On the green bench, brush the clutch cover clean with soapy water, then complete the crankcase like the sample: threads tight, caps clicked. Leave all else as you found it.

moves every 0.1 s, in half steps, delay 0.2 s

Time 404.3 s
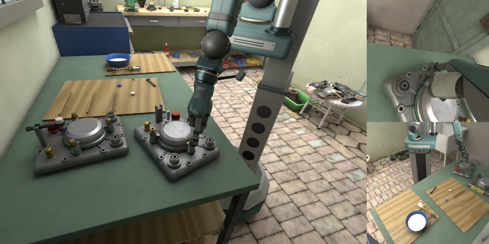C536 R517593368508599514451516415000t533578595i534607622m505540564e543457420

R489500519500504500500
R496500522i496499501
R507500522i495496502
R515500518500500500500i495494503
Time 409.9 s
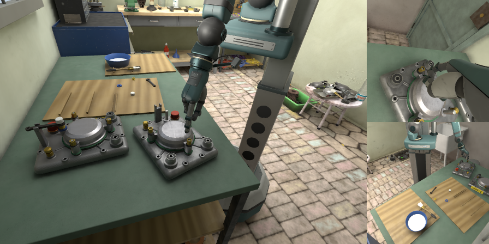C536 R513586374509599513446516417000t533578595i529610622m505540564e543451426

R499524502
R500512500
hold
hold
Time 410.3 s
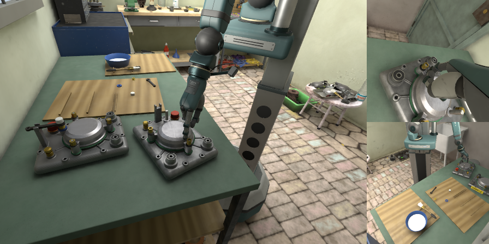C536 R513592374509599513446516417000t533578595i529610622m505540564e541455423

hold
R513500498500498500500
R523502495500496500500
R524500494500496500500
R519500490500496500500
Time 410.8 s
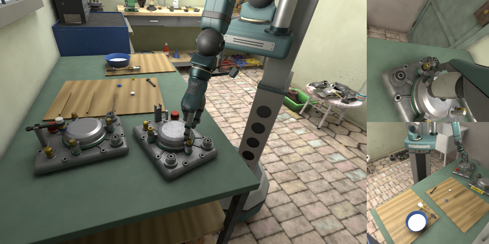C536 R514593373509599513447516417000t533578595i529610622m505540564e541456423

R512500485500496500500i501501499
R507500481500496500500
R499500478i501503498
R492498480i501505498
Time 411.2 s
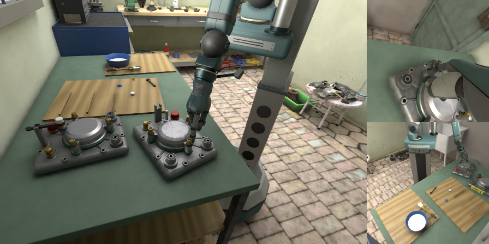C536 R517593371508599514449516415000t533578595i528606623m505540564e543456421

R486498484i501507498
R480498491497502501500i499507498
R478500501498504499500
R480500510500506500500i497503499
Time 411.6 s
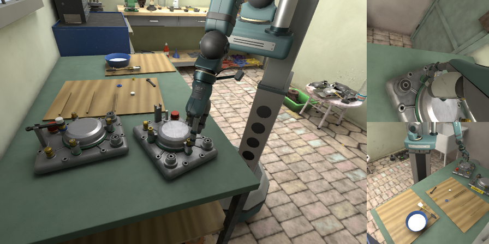C536 R516593368508599514450516415000t533578595i531609621m505540564e543457420

R488500517
R494500521500504500500i498499501
R501500520
R507500517i500497501
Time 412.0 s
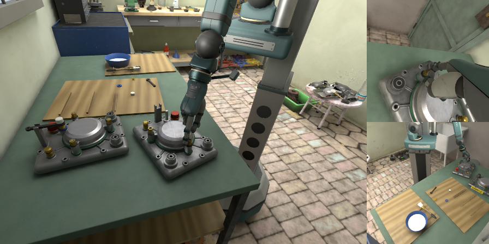C536 R513593369508599513447516416000t533578595i528615619m505540564e541457421

R514500514i501496501
R518498509500498500500i502496501
R519498500500496500500i502497501
R518500492500494500500
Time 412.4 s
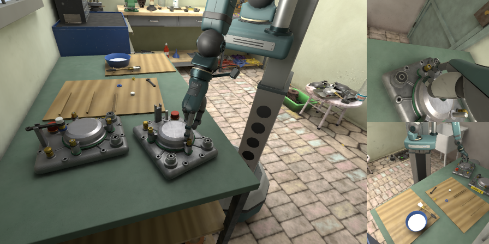C536 R514593373509599513447516417000t533578595i527611621m505540564e541456422

R514500484
R507500479500496500500i501501500
R499500480i501502499
R492500480
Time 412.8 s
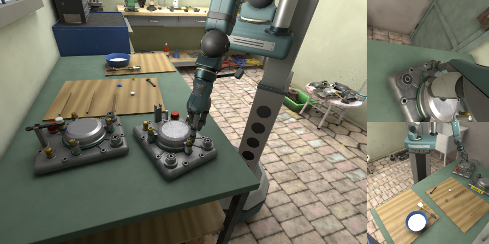C536 R517593371508599513449516415000t533578595i529607622m505540564e543456421

R486500484i500505498
R481498489500502500500i499506498
R478498501500504500500i498506498
R480498510498506499500i498505498
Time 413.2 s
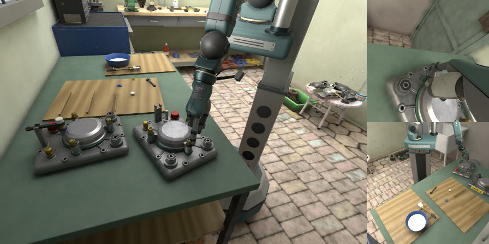C536 R516593368508599514450516415000t533578595i531607622m505540564e543457420

R485500518500506500500i497502499
R493500521500504500500i497500500
R501500522
R508500520i499499501
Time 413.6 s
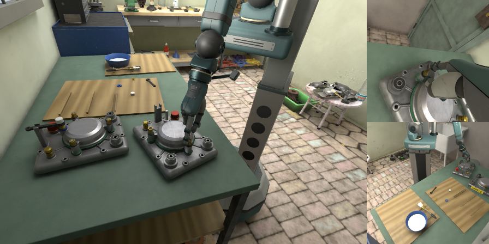C536 R513593369508599513447516416000t533578595i529615619m505540564e541457421

R512500515i501498501
R516500508500498500500i501497502
R520500499500496500500i502495502
R520500492500496500500i502494502
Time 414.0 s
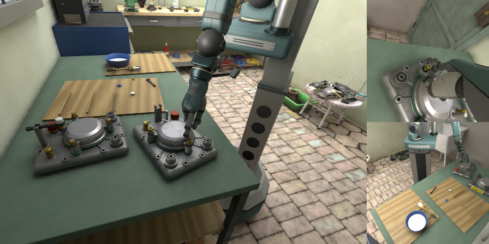C536 R514593373508599513447516417000t533578595i527614620m505540564e541456422

R516500485500494500500i503495502
R514500478i504497501
R502500475i504500500
R493500478i504502499
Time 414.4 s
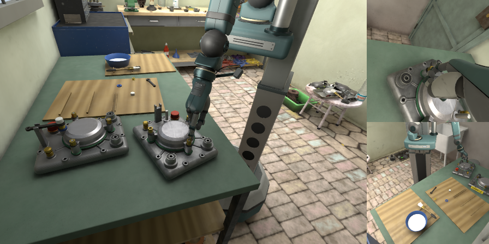C536 R517593372508599513449515416000t533578595i526606623m505540564e542456422

R487498483500500500500i503503499
R483498488500502500500i501504499
R479500499500504500500i501505499
R478500507i500506498
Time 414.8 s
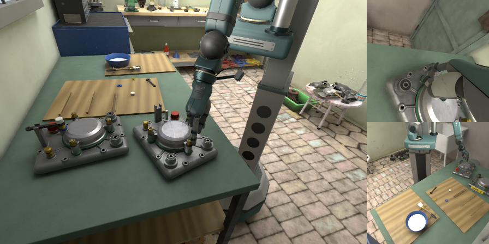C536 R516593368508599514450516415000t533578595i531603624m505540564e543457420

R482500515500506500500i496506498
R486500522i494505498
R495498526i493501500
R506498525i496498501
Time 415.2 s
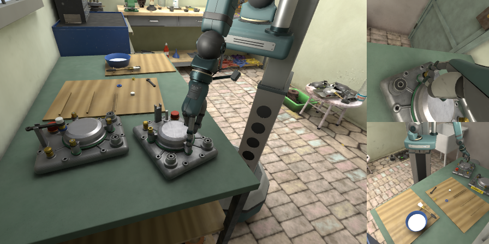C536 R513593368508599513448516416000t533578595i534614619m505540564e542457421

R515500518i497495503
R517502511500498500500i499496502
R519500500500496500500i501495502
R519500494500496500500i501494502
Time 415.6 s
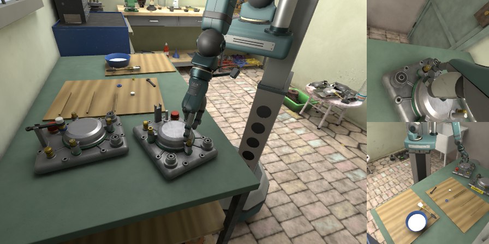C536 R514592373509599513447516417000t533578595i526616619m505540564e541456422

R516500485500496500500
R512500479500494500500i503497501
R502500475i503500500
R493498478i504502499
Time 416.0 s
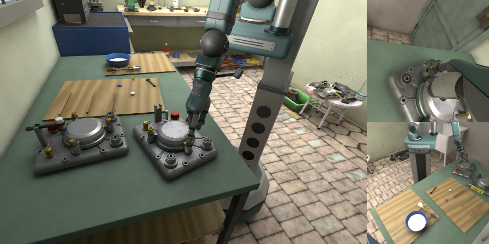C536 R517593371508599513449516416000t533578595i525606623m505540564e542456421

R487498483500500500500i504503499
R481498489500502500500i502506498
R479500499498504499500i501507498
R478500507498506499500
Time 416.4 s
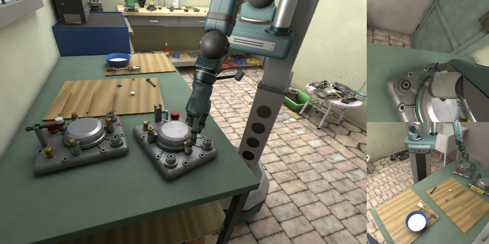C536 R516593368508599514450516415000t533578595i531602624m505540564e543457420

R482500515i498507498
R486500522500506500500i497504499
R495500526i496501500
R504500525i495497501
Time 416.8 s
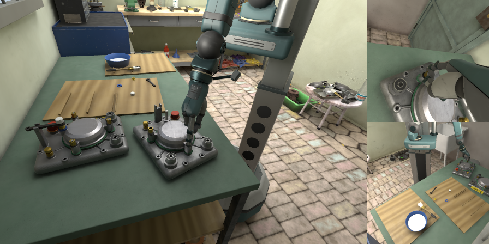C536 R513593368508599513448516416000t533578595i534614619m505540564e542457421

R514500520500500500500i495495502
R519500513500498500500i496495502
R520500503500496500500i499496502
R520500492500494500500i500496502
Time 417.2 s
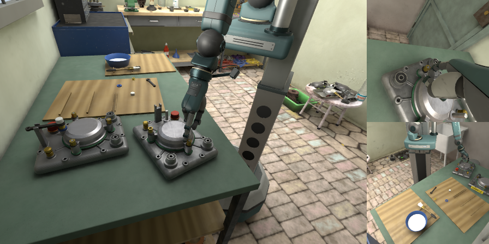C536 R514593372509599513447515417000t533578595i527616619m505540564e541456422

R516500485i502495502
R512500479502494501500i505495502
R507502475i507496502
R501500475i508500500
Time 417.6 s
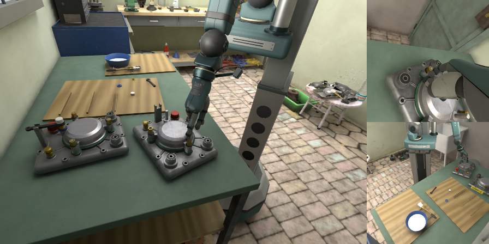C536 R516592372508599512448515416000t533578595i520609621m505540564e542455422

R492500480500500500500i505503499
R485498484i506506498
R481500493500502500500i505509498
R479500499500504500500i504513497
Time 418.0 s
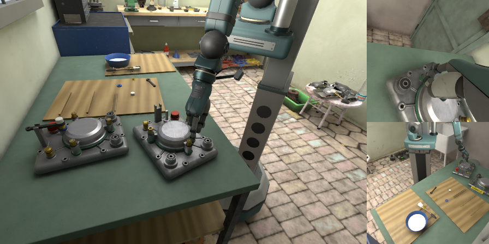C536 R516593369508599514449516415000t533578595i527595625m505540564e543457420

R483500507i503516496
R482500515498506499500i502519495
R484500522i500519495
R486498527498506499500i499521493
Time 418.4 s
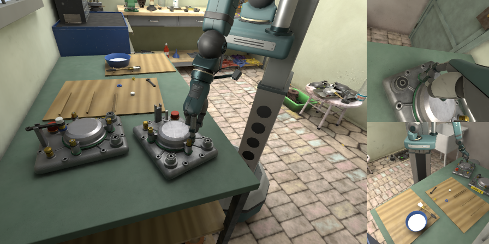C536 R515593369508599514448516416000t533578595i533595625m505540564e542457421

R489498517i498519493
R493498508i498517492
R496498501i497513494
R497500501500500500500i497502499
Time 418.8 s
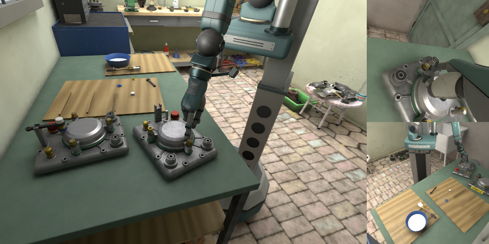C536 R513593374509599513446516417000t533578595i532613620m505540564e541456422

R501500503i498492504
R511500504500498500500i499490505
R523500506500496500500i500492504
R528500499500494500500
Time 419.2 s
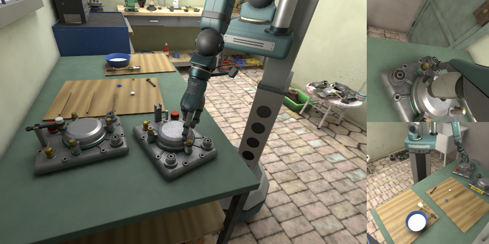C536 R513593374509599513446516417000t533578595i529616619m505540564e541456423

R527500489500494500500
R520500475500494500500i500499500
R510500467500494500500
R495500466
